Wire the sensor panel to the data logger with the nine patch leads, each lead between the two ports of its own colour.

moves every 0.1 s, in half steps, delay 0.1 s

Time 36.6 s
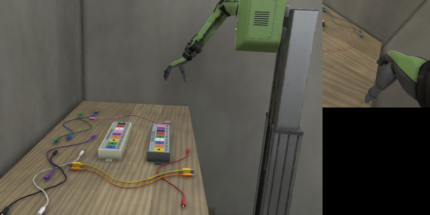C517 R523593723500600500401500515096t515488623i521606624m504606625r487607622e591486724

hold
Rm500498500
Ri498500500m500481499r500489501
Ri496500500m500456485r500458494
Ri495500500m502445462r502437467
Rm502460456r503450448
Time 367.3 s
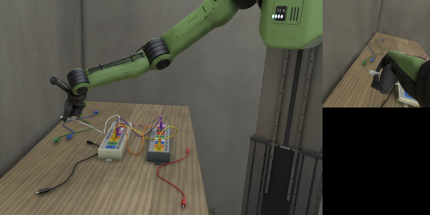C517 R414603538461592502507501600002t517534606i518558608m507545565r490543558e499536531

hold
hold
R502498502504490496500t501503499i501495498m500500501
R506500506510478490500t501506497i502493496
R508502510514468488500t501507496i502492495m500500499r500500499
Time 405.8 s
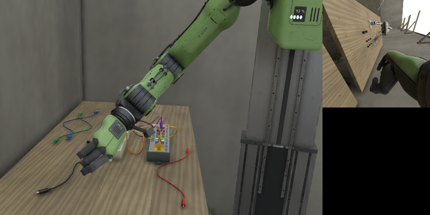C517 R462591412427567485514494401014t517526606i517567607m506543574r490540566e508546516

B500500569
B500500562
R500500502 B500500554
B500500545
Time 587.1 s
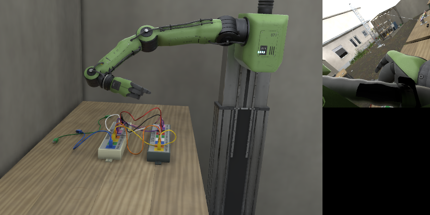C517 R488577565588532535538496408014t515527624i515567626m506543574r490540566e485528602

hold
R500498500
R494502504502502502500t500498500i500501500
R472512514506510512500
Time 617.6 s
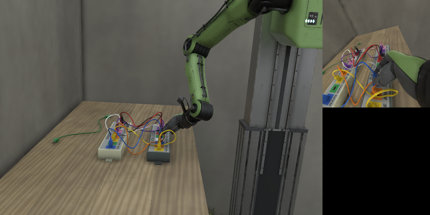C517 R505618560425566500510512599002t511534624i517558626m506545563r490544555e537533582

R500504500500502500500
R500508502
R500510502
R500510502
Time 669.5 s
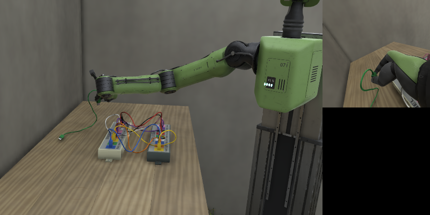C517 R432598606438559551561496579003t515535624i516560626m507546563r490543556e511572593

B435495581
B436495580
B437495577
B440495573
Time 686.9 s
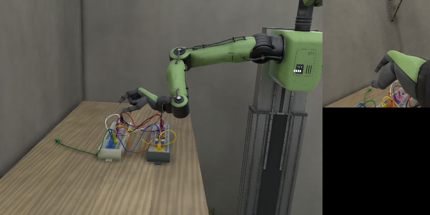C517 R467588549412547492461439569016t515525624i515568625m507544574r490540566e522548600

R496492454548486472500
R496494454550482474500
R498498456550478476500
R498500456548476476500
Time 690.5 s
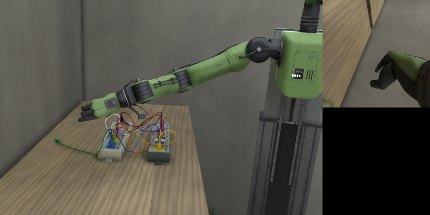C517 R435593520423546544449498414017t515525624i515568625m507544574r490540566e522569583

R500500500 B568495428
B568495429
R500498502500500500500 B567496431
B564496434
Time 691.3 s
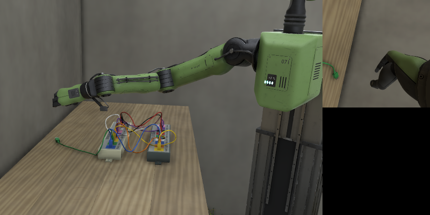C517 R403593560447546571419498441017t515525624i515568625m507544574r490540566e508569583

R502498500 B533498467
B525499474
R502498500 B516499484
R502498498
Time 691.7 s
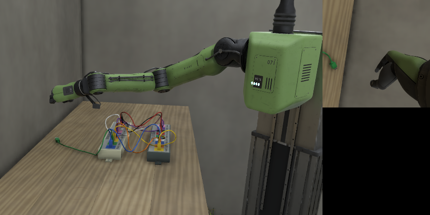C517 R397593571454546576414498449017t515525624i515568625m507544574r490540566e504569584

hold
R504496500
hold
hold
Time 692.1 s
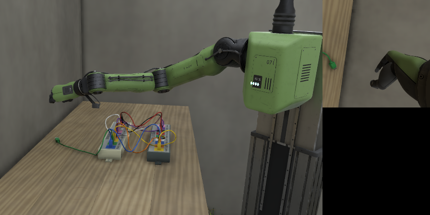C517 R397593570454546576414498449017t515525624i515568625m507544574r490540566e503569583

hold
hold
hold
hold
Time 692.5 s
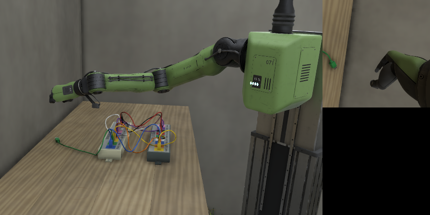C517 R397593571455546576414498450017t515525624i515568625m507544574r490540566e503569584

hold
R498528496494502496500
R496558492488504492500
R492578490486504490500
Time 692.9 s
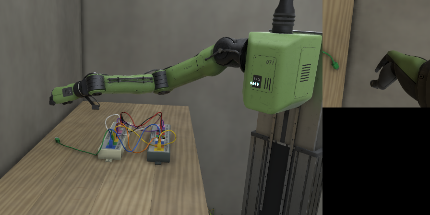C517 R397597571457550575413498451017t515525624i515568625m507544574r490540566e503571583

R492584490484504490500
R496576492486504492500
R498556496490502494500
R500530498
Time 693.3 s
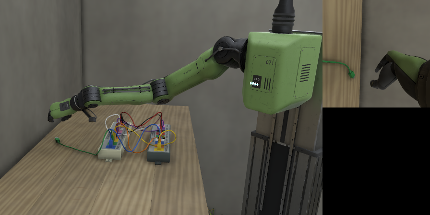C517 R396615569463560570411499454017t515525624i515568625m507544574r490540566e503579574

hold
hold
hold
R494516510502498498500
R490534520
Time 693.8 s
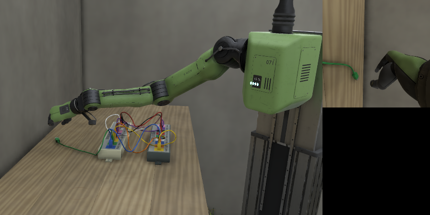C517 R396617569463561570411499454017t515525624i515568625m507544574r490540566e503580573

R490548520498498496500
R492556516496498496500
R496550510494500496500
R498542504492502498500
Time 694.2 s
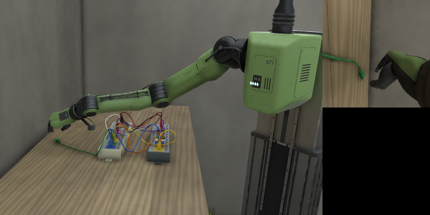C517 R394627573464563569412501452017t515525624i515568625m507544574r490540566e502582569

R500530500
R500522500496500500500
R500518500496500500500
R500516500
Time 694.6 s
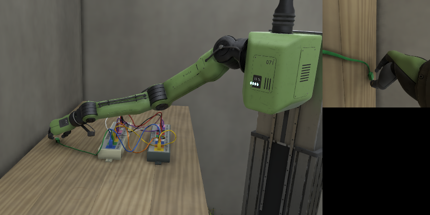C517 R394634573465566566412500453017t515525624i515568625m507544574r490540566e501583565

R500514500
R500510500500498498500
R502506500
R502504500500500500500
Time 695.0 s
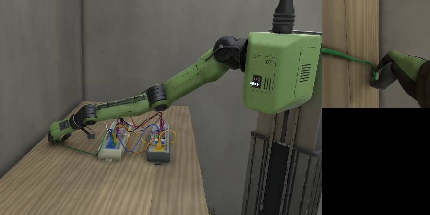C517 R394637573465567565412500452017t514524624i515568625m507544574r490540566e501583564

Rt501500500
hold
Rt501504500i500496500
Rt501505500i500495500
Ri501495500
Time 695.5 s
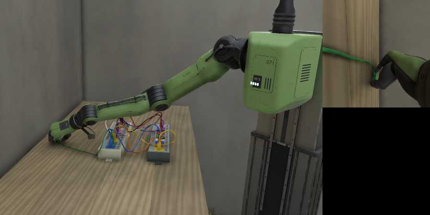C517 R394637573465567565412500452015t514526624i515568626m507544574r490540566e501583564

Rt501505500i501493500
Rt501504500i501493500
Rt501504500i501493499
Rt500504500i501491499
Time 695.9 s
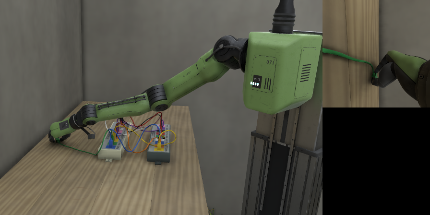C517 R394637573464567565412500452007t515531624i515564626m507544574r490540566e501583564

Rt500504500
Rt500501500i500497499
Rt501506498i501492497r500500499
Rt501511496i502487495m500500497r500500497
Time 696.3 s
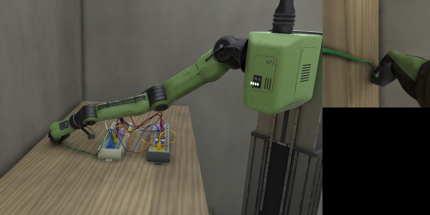C517 R394637573464567565412500452005t515533625i515561626m507544574r490540566e501583564

Rt502514495i503484494
Rm500500497r500500497
Rm500500497r500500497
Rm500500497r500500497
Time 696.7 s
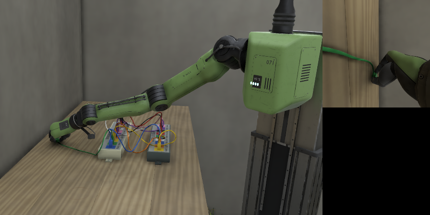C517 R394637573464567565412500452003t515534624i516560625m507544571r490540563e501583564

Rt501513496m500500497r500500497
hold
R502504500m500500497r500501497
R502498500e500494498
R502488500e500484498
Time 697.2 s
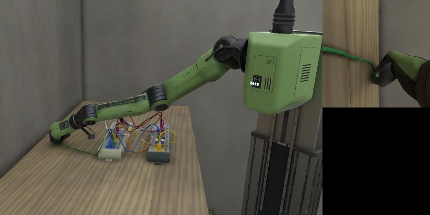C517 R394637573464567565412500452003t515534624i516560625m507544567r490541559e501583564

R500472500t501511497i502487496m500500497r500501498e500470498
R500458500t501507498i501492498e500462500
R500450500t501506498i501493498m500501499r500501500e500458504
R502448500e502458506
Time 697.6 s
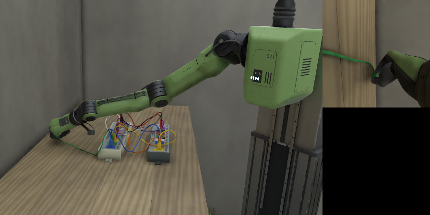C517 R394632573465567565412500452003t515533624i516560626m507544564r490542556e501578564

R500452500m500500501e502456504
R500456500r500500501e500456500
R500456500e500456500
R500454500e500456500
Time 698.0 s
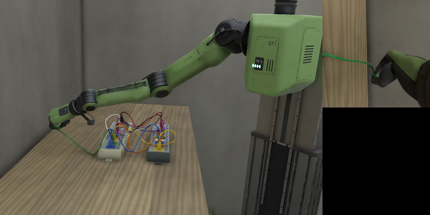C517 R394621573465567565412500453004t515533624i516560626m507545564r490543557e501568564

R500452500e500456502
R500454500e500456502
R502454502e500458502
R502454500e500456502
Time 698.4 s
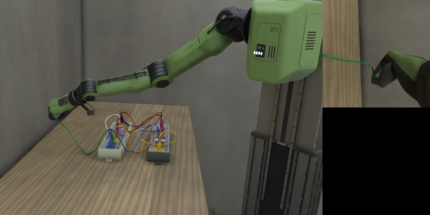C517 R394611573465567565412500453004t515533624i516560626m507544564r490543557e501558564

R500456500e500456500
R500458500e500456498
R500454500e500456500
R500456500e500456500
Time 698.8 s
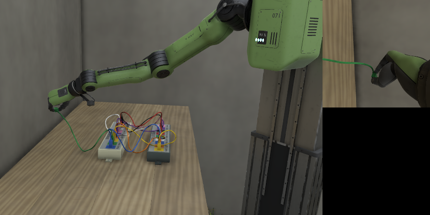C517 R394601573465567565412500453004t515533624i516560626m507544564r490543557e501548564

R500466500e498458494
R500480500e498470494
R500490500e500488498
R500498498e500498500
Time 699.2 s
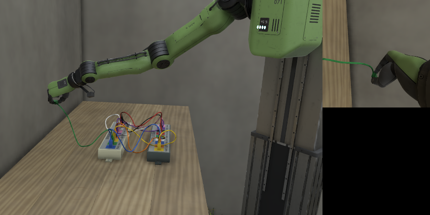C517 R394594574465567565412500452004t515533624i516560626m507544564r490543557e501540564

hold
hold
R510500504510496496500
R522502512520492490500t502511497i501490497m499500501
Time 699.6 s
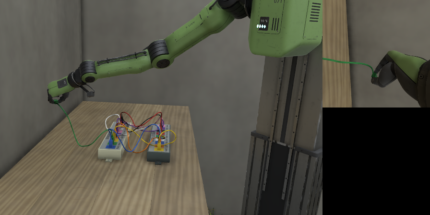C517 R394594574465567565412500452004t515533624i516560626m507544564r490543557e501539564

R532506520530488486500t502514496i501486496
R538506524536486482500i502486495m500500499r500500499
R540506526540484480500t502514496
R542506522538484478500
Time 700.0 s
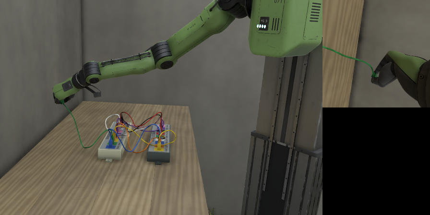C517 R400595578465556575417520447003t516534624i516559626m506544565r490543557e505541568

R542504520538484478500
R542502518538482478500
R544500518536482478500
R546500518536484478500
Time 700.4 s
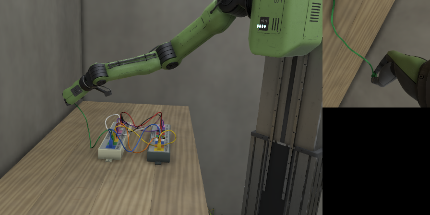C517 R409595583463539584430548447003t516534624i516559626m507544563r490543557e509542574

R546498516536484476500
R546498514536482476500
R546498512536482476500
R548496512536482474500
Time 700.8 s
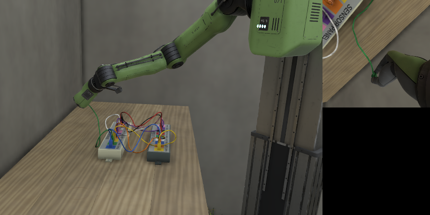C517 R419594586456523587448573455003t516534624i516559626m507544563r490543557e514542581

R548494512534482474500
R548494510534482474500
R548494508532482474500
R550492508532482474500t501516495i502485495m500501499r500501499
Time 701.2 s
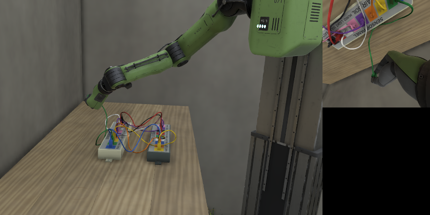C517 R429593588447510584470591471003t516534624i516559626m507544563r490543557e519541586

R550490508532482472500t501514495i502486495
R550490508532482472500t501515495i503484494
R550490506530484472500t501513496i503486495
R546490506528484474500
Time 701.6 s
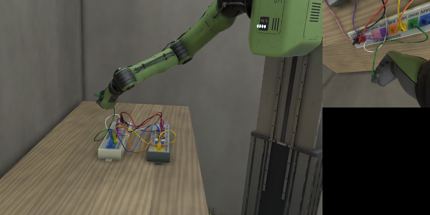C517 R440591589436502577493599491003t516534624i516559626m507545563r490544556e523538592

R538492504522486478500
R528494502516490484500
R514496502508496492500
hold
